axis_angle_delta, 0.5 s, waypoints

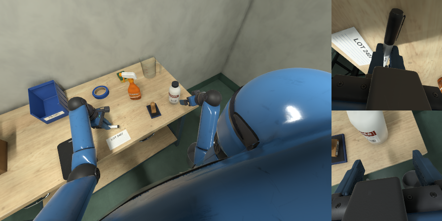R 429 -422 141, 64 -9 -76, -17 -98 -2, 94. L 586 48 46, -14 -24 -96, 86 -50 0, 15. Camera 90 -39 755, 47 -31 -83, -54 -84 0

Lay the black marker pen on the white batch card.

right position: 0.0 0.0 0.0
left position: -0.5 -0.1 1.7; rotation: 0.00 0.15 0.99 1.2; gripper: 0.0
